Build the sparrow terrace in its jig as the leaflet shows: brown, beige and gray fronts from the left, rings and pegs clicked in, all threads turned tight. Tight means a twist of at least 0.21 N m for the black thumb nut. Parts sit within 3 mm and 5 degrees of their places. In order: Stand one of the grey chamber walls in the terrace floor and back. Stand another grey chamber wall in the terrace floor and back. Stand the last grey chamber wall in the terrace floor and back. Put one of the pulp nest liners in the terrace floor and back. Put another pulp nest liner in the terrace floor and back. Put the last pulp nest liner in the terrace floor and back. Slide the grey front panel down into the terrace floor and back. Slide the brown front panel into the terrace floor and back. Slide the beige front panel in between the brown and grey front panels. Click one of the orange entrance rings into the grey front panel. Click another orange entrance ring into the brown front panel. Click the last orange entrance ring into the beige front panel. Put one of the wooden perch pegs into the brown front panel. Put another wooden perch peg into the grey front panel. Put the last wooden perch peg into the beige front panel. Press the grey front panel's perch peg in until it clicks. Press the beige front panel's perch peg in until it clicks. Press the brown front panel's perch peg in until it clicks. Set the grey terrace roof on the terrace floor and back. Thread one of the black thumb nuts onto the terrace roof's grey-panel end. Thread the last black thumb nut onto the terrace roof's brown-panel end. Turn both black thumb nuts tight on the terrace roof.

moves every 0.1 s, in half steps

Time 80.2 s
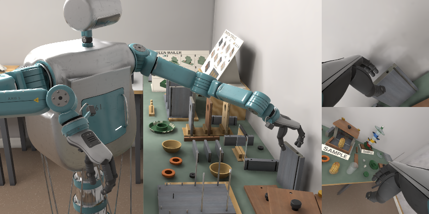C521 R465623433500600500577500436035t515521625i522572625m504572625e373577442 L624650541520598503403520484041t515481625i521425625m504425625e546609595

hold
L500502500500500500500
hold
hold
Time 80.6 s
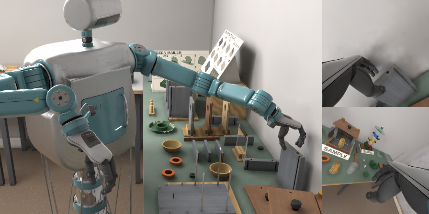C521 R465623433500600500577500436035t515521625i522572625m504572625e373577442 L624650541518598503403519484041t515481625i521425625m504425625e546609595

hold
L497506500501498496500
L499510499501498490500
L500516500503498489500
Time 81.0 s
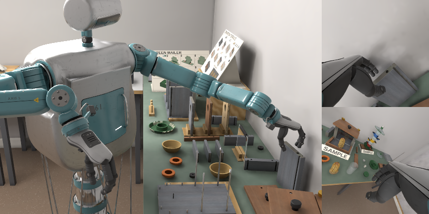C521 R465623433500600500577500436035t515521625i522572625m504572625e373577442 L624651541522598504404522484041t515481625i521425625m504425625e546610595

L500516500501498490500
L500524500501498493500
L500528500
L500532500
